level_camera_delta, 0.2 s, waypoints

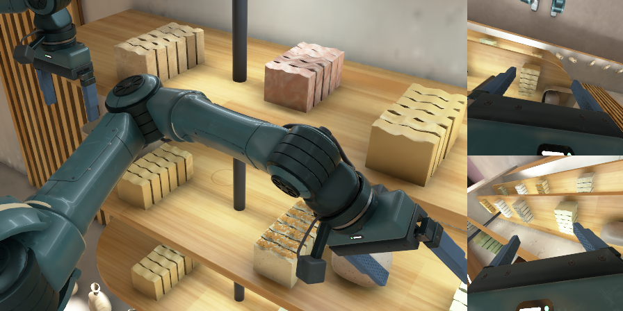R 217 438 423, 70 71 -7, -57 61 55, 107. L -309 431 845, 0 100 0, -82 0 57, 110. Camera 1653, 0 54 84, 100 0 0

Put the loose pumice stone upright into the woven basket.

R529538501477490477496 L501500500
